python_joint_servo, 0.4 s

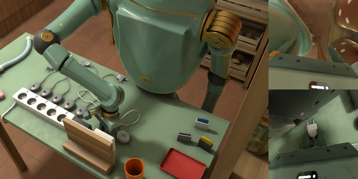R joints 92 11 -117 103 -140 84 -81, 420 -36 837, 23 -9 -97, -37 -93 0, 26. L joints -17 5 -12 34 0 -12 0, -14 253 419, 0 0 -100, 32 95 0, 110. Torso joints 333. Camera 909 382 1802, -58 -33 -74, -49 87 0
right.servo_j([1.607, 0.190, -2.051, 1.800, -2.437, 1.466, -1.419])
right.gripper.move(0.026)
left.servo_j([-0.291, 0.079, -0.203, 0.601, -0.001, -0.210, -0.002])
left.gripper.move(0.110)
torso.move(0.333)

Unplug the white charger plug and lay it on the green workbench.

right.servo_j([1.606, 0.189, -2.052, 1.799, -2.439, 1.465, -1.417])
right.gripper.move(0.056)
left.servo_j([-0.292, 0.079, -0.201, 0.603, -0.002, -0.211, -0.002])
